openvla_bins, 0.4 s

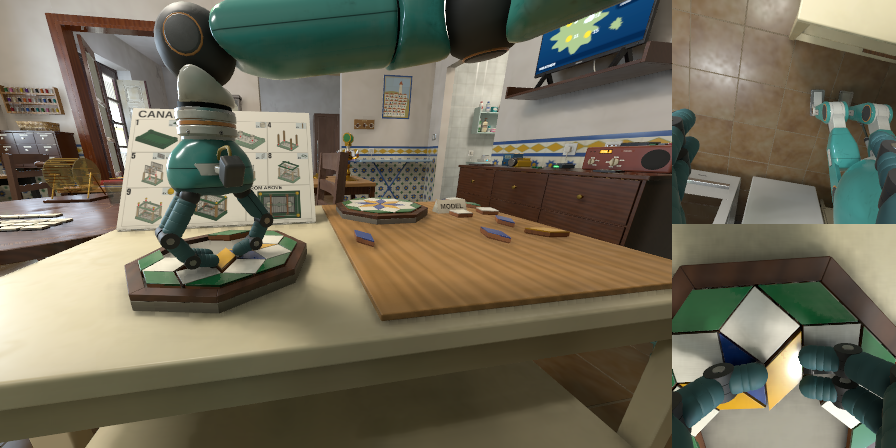R -143 47 311, -1 96 27, -74 18 -65, 20, tips 0 -20 130, 12 18 131, -12 18 131. L -401 -102 -51, 1 96 27, 95 -9 31, 126, tips 0 75 145, 12 -74 147, -12 -74 147. Base. Head -19 16. Camera 156, 0 -96 -27

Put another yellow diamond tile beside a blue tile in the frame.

128 129 128 128 128 128 11 128 126 129 128 129 128 128 129 129 128 128 128 128 128 128 255 128 128 128 128 128 128 128 128 128 128 128 128 128 128
